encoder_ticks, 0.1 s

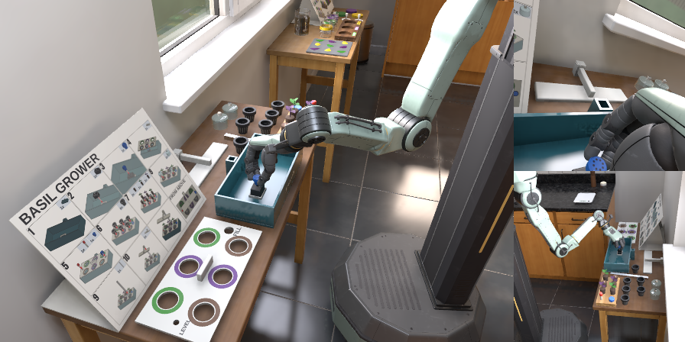R joints -33 12 103 -41 -99 79, 587 165 66, 20 6 -98, 56 -82 6, 13, tips 20 38 148, 32 69 150, 8 70 149, -13 52 67. Torso joints 643. Base. Camera 539 1018 730, 5 -80 -60, -100 -5 -1
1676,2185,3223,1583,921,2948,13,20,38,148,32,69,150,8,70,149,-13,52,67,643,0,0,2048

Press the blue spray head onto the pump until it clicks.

1677,2181,3210,1585,934,2959,0,23,66,137,27,54,144,7,57,143,-13,51,68,643,0,0,2048
